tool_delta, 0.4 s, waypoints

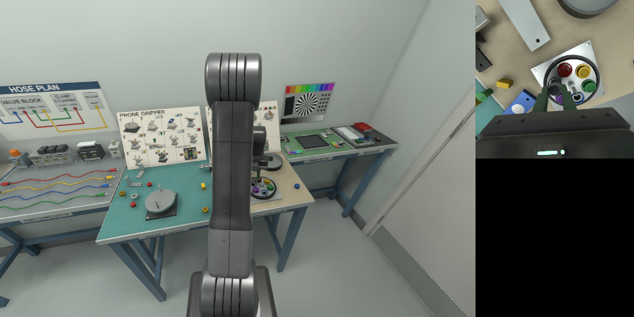R 74 583 601, 0 100 0, 99 0 -15, 24. Base. Camera 648, 0 62 79, 100 0 0

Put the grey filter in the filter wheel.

R499500512500501500476 B500500500
